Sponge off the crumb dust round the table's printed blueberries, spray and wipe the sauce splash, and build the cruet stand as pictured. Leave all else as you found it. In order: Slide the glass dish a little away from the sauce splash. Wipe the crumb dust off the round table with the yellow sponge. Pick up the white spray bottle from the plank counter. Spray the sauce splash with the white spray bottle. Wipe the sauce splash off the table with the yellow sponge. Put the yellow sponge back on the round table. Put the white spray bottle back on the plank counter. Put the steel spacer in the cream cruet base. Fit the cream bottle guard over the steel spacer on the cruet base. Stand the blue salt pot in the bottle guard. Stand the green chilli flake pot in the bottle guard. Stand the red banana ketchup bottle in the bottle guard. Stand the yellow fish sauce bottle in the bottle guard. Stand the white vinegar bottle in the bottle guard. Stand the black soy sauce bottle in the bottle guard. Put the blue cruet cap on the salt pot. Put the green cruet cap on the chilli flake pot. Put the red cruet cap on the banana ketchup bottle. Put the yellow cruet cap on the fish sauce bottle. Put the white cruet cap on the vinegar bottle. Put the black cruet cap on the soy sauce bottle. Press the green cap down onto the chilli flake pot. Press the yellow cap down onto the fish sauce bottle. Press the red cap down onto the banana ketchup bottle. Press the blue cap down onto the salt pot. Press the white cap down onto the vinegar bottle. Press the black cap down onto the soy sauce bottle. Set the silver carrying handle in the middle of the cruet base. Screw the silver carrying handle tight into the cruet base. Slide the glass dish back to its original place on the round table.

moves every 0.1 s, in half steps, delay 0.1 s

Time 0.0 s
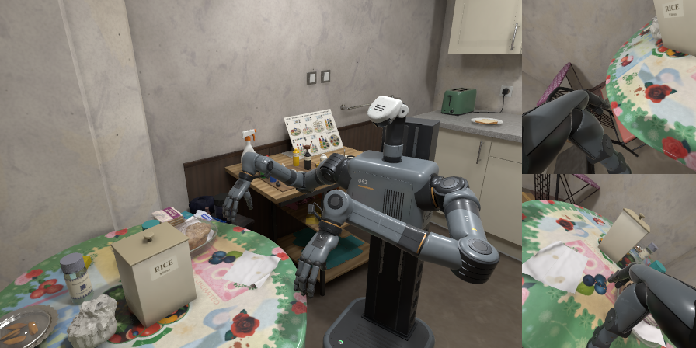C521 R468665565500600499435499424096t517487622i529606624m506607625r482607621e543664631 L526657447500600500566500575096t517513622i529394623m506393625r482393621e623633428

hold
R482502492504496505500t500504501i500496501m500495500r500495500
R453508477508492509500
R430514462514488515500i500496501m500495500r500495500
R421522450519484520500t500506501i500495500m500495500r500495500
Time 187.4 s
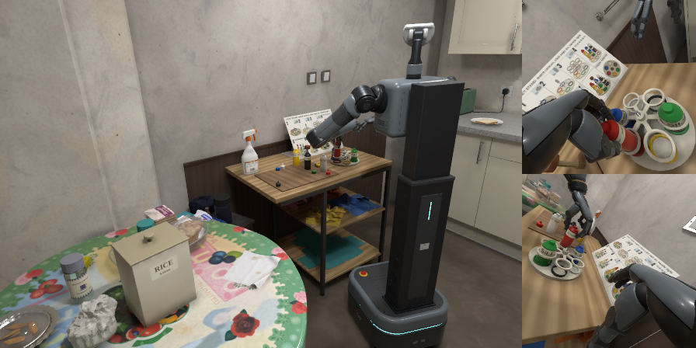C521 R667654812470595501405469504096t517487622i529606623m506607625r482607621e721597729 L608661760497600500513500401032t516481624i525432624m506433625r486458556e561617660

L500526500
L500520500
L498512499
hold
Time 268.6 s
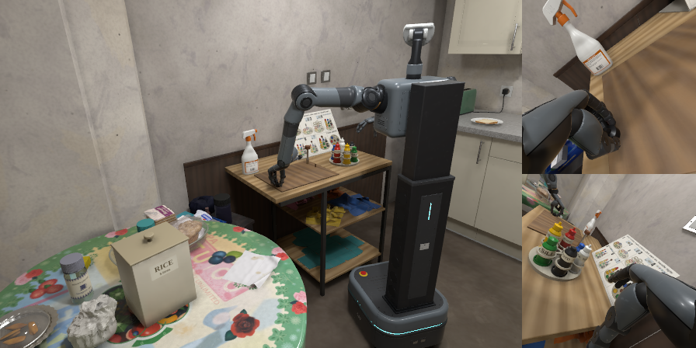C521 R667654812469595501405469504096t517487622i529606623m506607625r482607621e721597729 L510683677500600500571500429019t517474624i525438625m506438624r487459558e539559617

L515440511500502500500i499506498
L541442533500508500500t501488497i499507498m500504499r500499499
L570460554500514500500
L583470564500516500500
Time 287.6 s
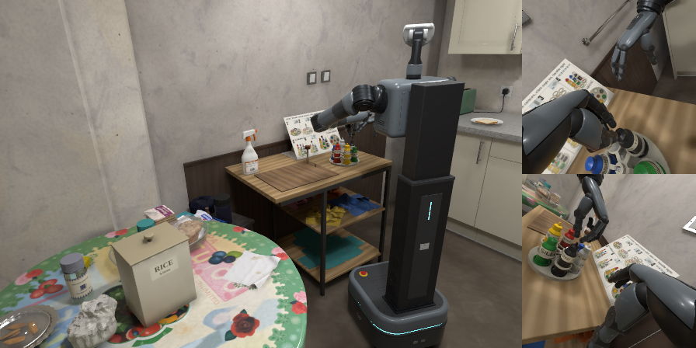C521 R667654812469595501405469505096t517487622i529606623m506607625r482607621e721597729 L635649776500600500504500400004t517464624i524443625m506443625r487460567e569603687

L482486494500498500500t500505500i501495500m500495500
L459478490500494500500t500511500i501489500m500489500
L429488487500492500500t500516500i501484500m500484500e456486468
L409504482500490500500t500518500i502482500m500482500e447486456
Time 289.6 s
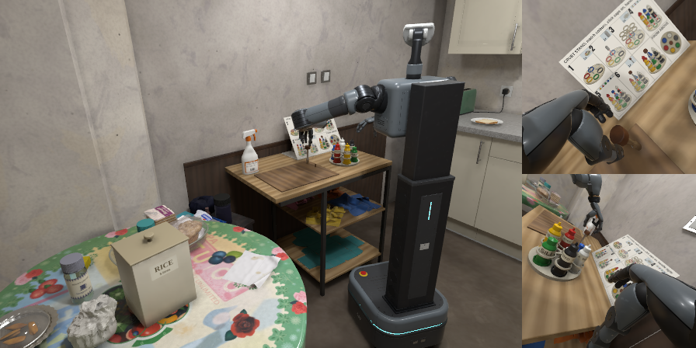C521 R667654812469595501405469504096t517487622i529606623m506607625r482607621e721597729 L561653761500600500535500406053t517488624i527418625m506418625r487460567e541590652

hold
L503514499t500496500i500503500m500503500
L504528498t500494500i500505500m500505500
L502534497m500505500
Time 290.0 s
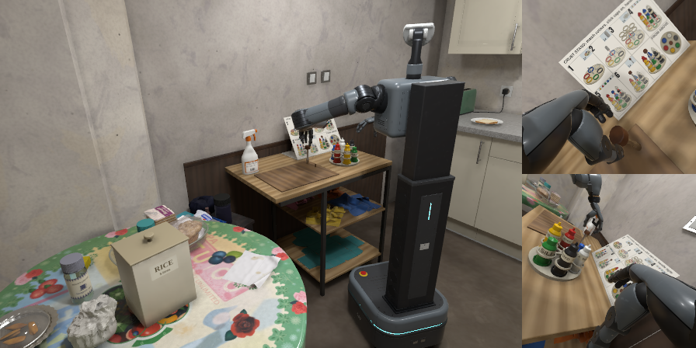C521 R667654812469595501405469504096t517487622i529606623m506607625r482607621e721597729 L562656761500600500535500406048t517485624i527421625m506421625r487460567e542592653

L502528497t500495500i500505500m500505500
L501516498t500496500i499505500m500505500
Lt500496500i499506500m500505500
Lt500496500i499506500m500505500
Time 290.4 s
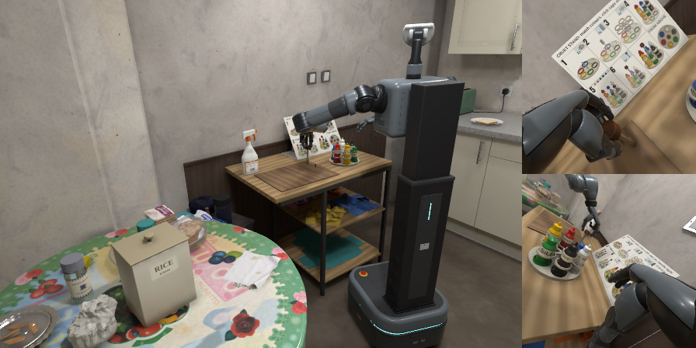C521 R667654812469595501405469504096t517487622i529606623m506607625r482607621e721597729 L562660761500600500535500406036t517480624i526427625m506427625r487460567e543594652

Lt500496500i499506500m500505500
Lt500496500i499506500m500505500
Lt499500500i500501500m500505500
Lt500493499i500505499m500503499
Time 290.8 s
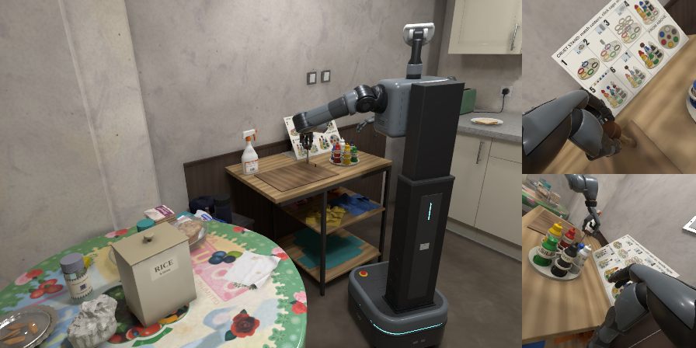C521 R667654812469595501405469504096t517487622i529606623m506607625r482607621e721597729 L562660761500600500535500406030t517479624i525431625m506432625r487460567e543594652

L501500498t502477494i499512497m500509497r500500498
Lt504464487i499518494m500514493r500500497
Lt505461484i498520493m500517492
L500494500t505461484i498522492m500519492r500500497
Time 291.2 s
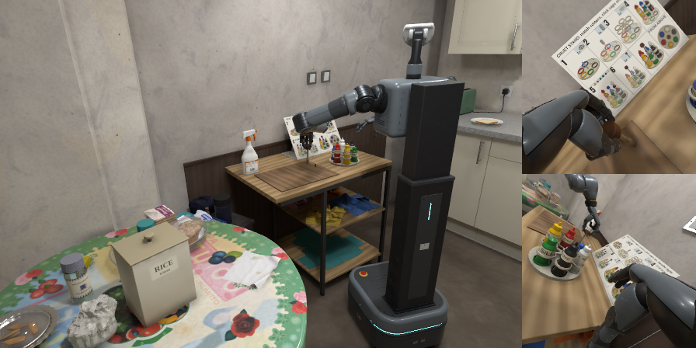C521 R667654812469595501405469504096t517487622i529606623m506607625r482607621e721597729 L562660761500600500535500406027t516476623i525432625m506432624r487460564e543594652

L500468500r500500497
L504440500500498500500e488468500
L529428503500496500500r500500497e491470511
L555428504500494500500
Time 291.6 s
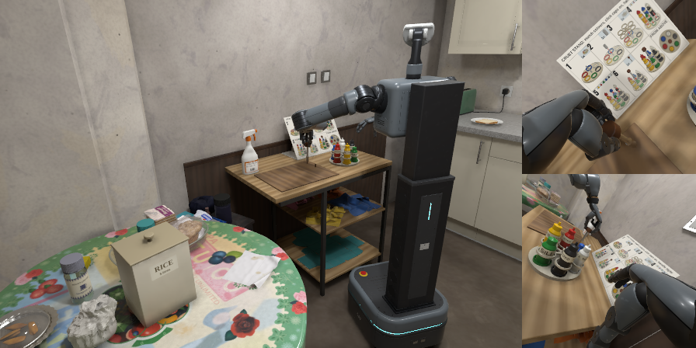C521 R666654812469595501405469504096t517487622i529606623m506607625r482607621e721597729 L564650761500600500537500407026t516475624i525432625m506432624r487460561e541589653

L577438507499490502500
L588448512499488502500r500499497
L594456513498488499500
L593458510498488499500
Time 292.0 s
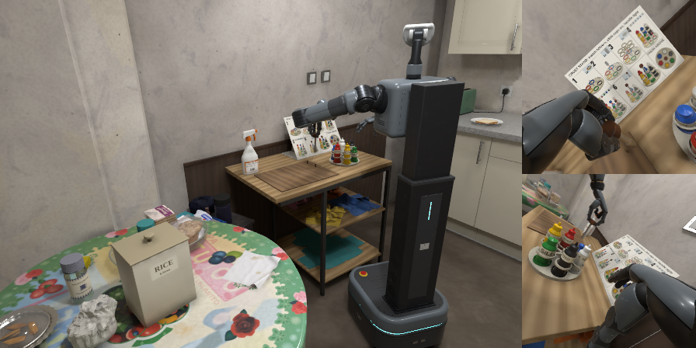C521 R667654812470595501405469504096t517487622i529606623m506607625r482607621e721597729 L579639763499600500543501410026t516475624i525432625m506432624r487459558e545592662

L593456510500490500500
L593454510500490500500t506462484r500498499e541506570
L595454511498488499500e546502573
L593458510498488499500e552502574
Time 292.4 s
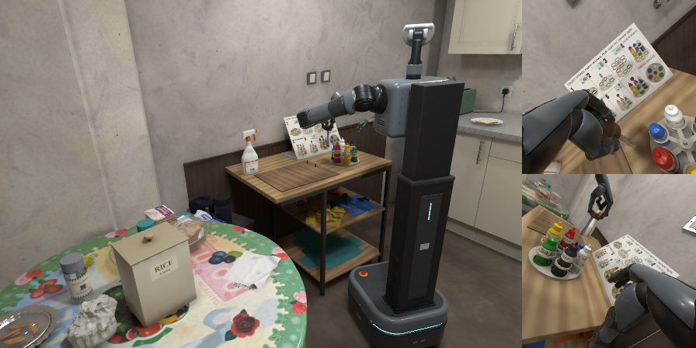C521 R667654812470595501405469504096t517487622i529606623m506607625r482607621e720597729 L602628765500600500552500414026t516475624i525432625m506432624r486457556e553594677

L595462511500488500500e559502573
L591472511500488500500
L565512507500492500500
L536554505
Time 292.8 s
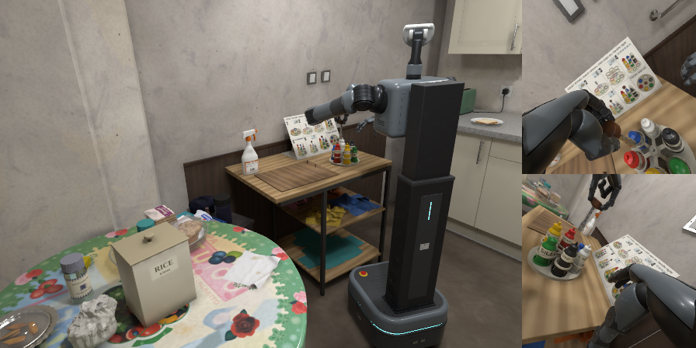C521 R667654812469595501405469505096t517487622i529606623m506607625r482607621e721597729 L619623767500600500558500419026t516475624i525432625m506432624r486457556e565595690

L513566501
L501552498500500500500
L500534500
L500520500
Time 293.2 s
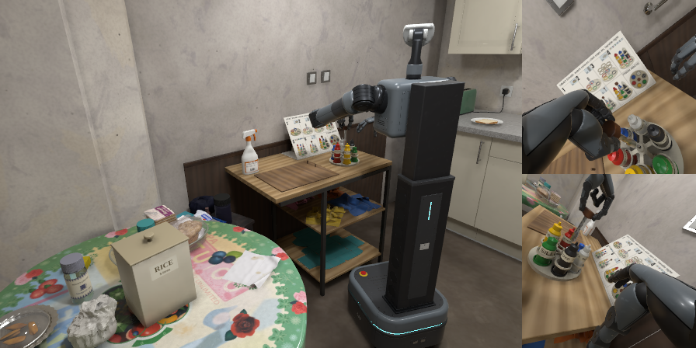C521 R666654812470595501405470504096t517487622i529606623m506607625r482607621e721597729 L622635768500600499559500419026t516475624i525432625m506432624r486457556e567600689

L500510500
L500506500
hold
hold
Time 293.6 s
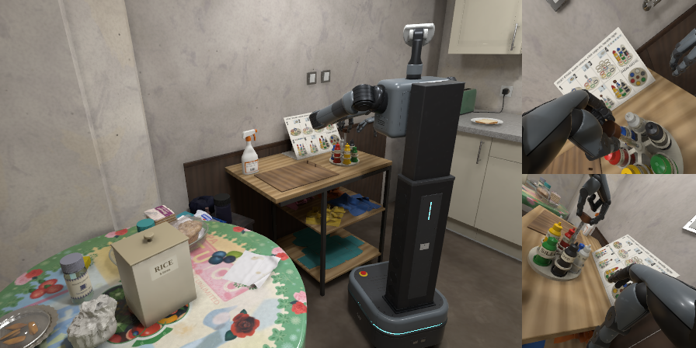C521 R667654812469595501405469504096t517487622i529606623m506607625r482607621e721597729 L622637768500600500559500419026t516475624i525432625m506432624r486457556e567600688

hold
L501506498
L499512497501500498500
L499516497e496500495
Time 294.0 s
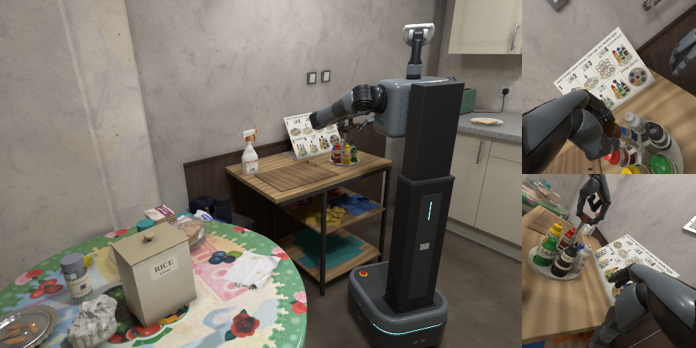C521 R667654812469595501405469504096t517487622i529606623m506607625r482607621e721597729 L622638768500600500559500419026t516475624i525432625m506432624r486457556e567601688

L499518497
L500522500t507462484
L500526500
L500516500
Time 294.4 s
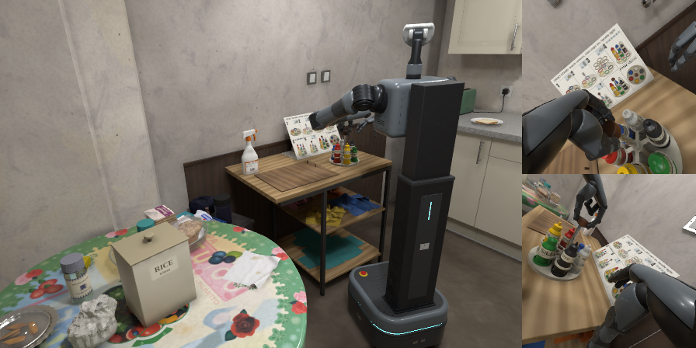C521 R667654812469595501405469504096t517487622i529606623m506607625r482607621e721597729 L622643768500600500558500419026t517475624i525432625m506433624r486457556e567602687

hold
L501502498
hold
L501502498500506500500
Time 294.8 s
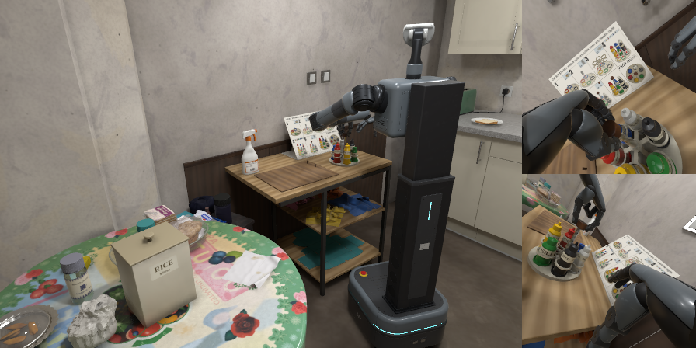C521 R667654812469595501405469504096t517487622i529606623m506607625r482607621e721597729 L622644768500600500558500419026t518475624i525432625m506433624r486457556e567602687

L503504499500540500500
L503504499500578500500e444470465
L501504498500596500500
L501504498502600501500
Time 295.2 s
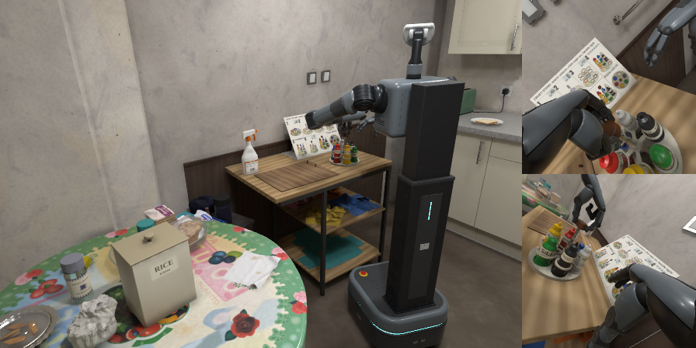C521 R666654811470595501405469504096t517487622i529606623m506607625r482607621e720597729 L622644767500600500507500400026t518475624i525432625m506433624r486457556e558597681

L501504498500600500500
L499504497500600500500e465440489
L499502497501594498500
L498504499501588498500
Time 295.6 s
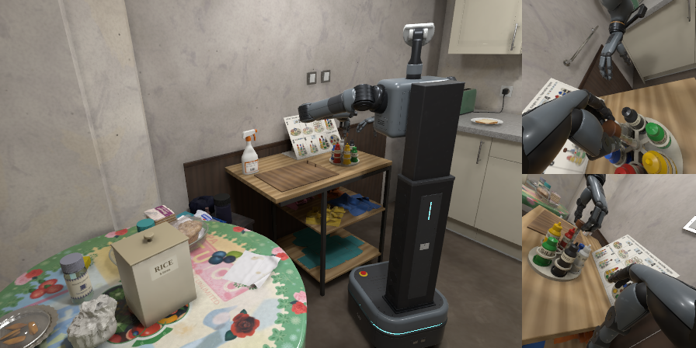C521 R667654812469595501405469504096t517487622i529606623m506607625r482607621e721597729 L622644767500600500447500415026t519475624i525432625m506433624r486457556e551585678

L498504499500586500500
L498504499500586500500
L498502499500588500500t503463484i498523492
L498502499500594500500
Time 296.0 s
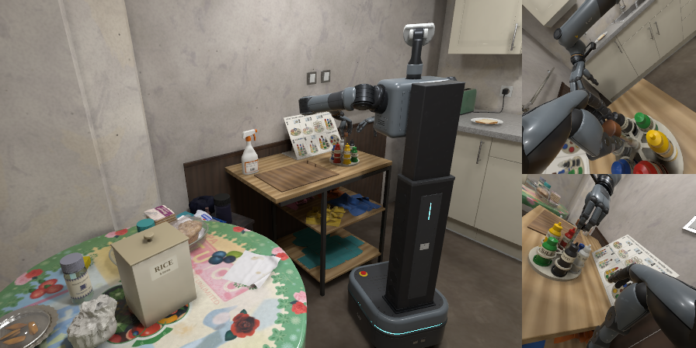C521 R667654812469595502405469505096t517487622i529606623m506607625r482607621e721597729 L621644767500600500407500464026t519475623i525432625m506433624r486457556e554580685

L498502499500596500500
L497502501500600500500
L497502501500600500500
L499502502499598502500
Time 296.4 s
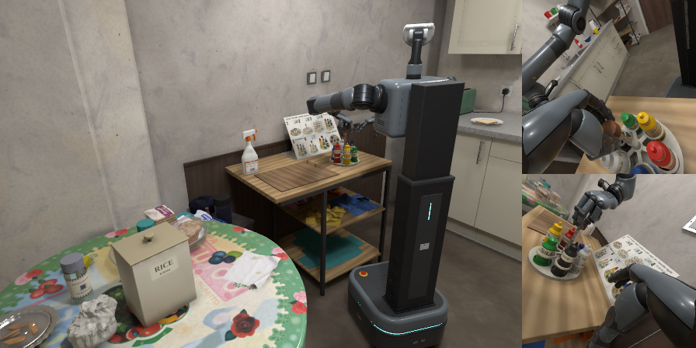C521 R667654812470595501405469505096t517487622i529606623m506607625r482607621e721597729 L621644767501600500406501535026t518475623i525432625m506433625r486457556e569583698

L500502500499598502500
L500504500501598503500e604480551
L500502500501580503500
L498502499501542503500
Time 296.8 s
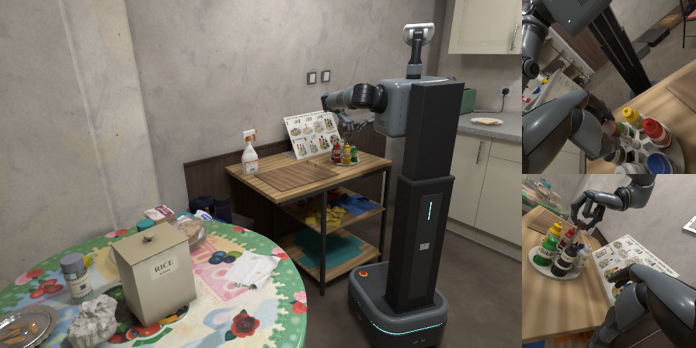C521 R667654812469595501405469504096t517487622i529606623m506607625r482607621e721597729 L621644767501600499449501586026t518475623i525432625m506433625r486457556e589580708

hold
hold
L497500501t502469489i499518494m500515494
L499498502502496501500t501488497i499507498m500506498
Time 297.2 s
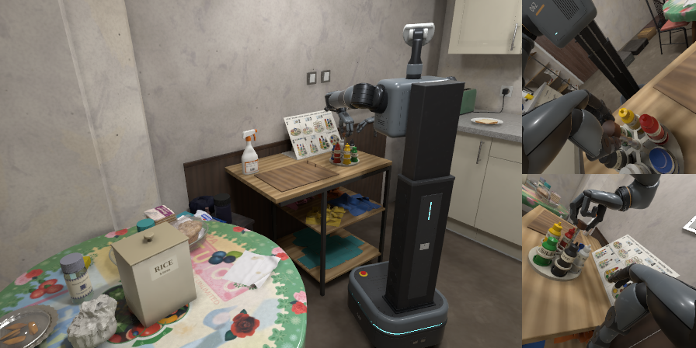C521 R667654812469595501405469504096t517487622i529606623m506607625r482607621e721597729 L621644767500600499453501588027t518475623i525432625m506433625r486457556e591579709

L499498502502494501500t500501500i500499500m500499500
L500498500500486500500t500501500i500499500
L497498501500454500500t500501500i500499500m500499500
L497498501500418500500t501501500i500498500m500498500e413510463
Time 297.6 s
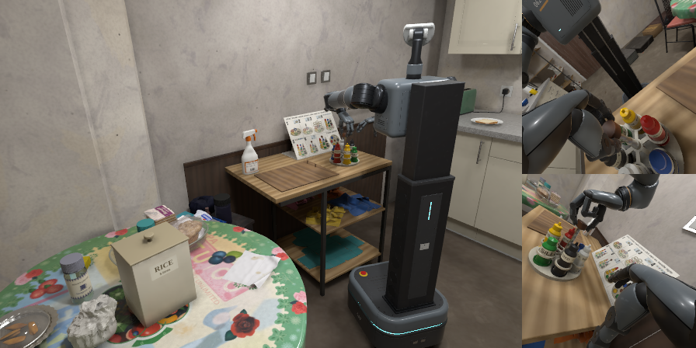C521 R667654812469595501405469505096t517487622i529606623m506607625r482607621e721597729 L621644768500600500433500574032t518478624i526429625m506430625r486457556e586580707

L497498498500400500500t501504500i500496500m500495500r500501501
L497500498501396498500t500507500i501492500m500491500r500501505
L499500497501394498500t499505500i501493499m500493499e400504429
L501498498499396497500i500497500m500497500r500501505
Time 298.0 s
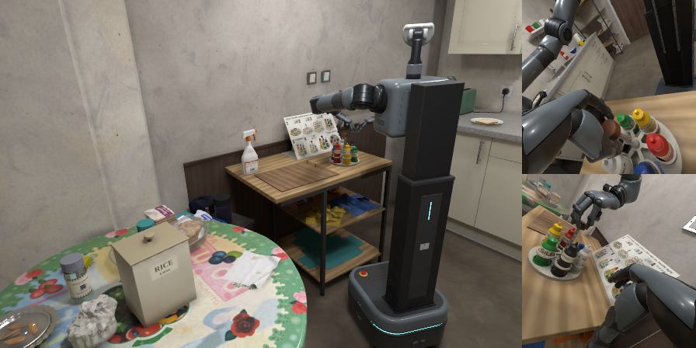C521 R666654812470595501405469504096t517487622i529606623m506607625r482607621e720597729 L621644767499600500402499517044t518483624i526423625m506423625r487458560e564582695

L504498498499398497500t499500500i500501500r500501505
L503500499501402498500m500501500r500501505
L503500499501408498500r500501504
L504500498501414498500e473504463
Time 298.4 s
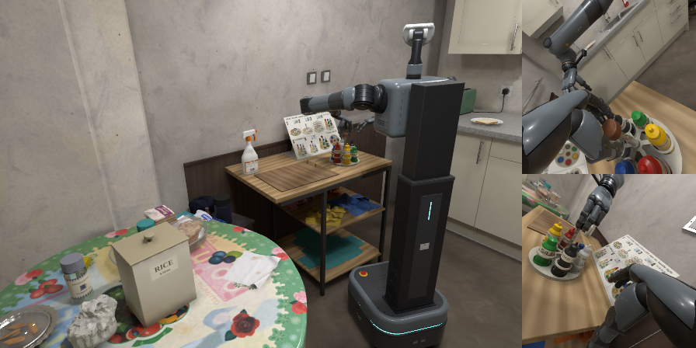C521 R667654812469595501405469504096t517487622i529606623m506607625r482607621e721597729 L621644767499600499415499448044t517483624i526423625m506423625r487459566e552580683

L504500498501418498500
L505500499501414498500
L504500500503410499500
L504500500503404499500
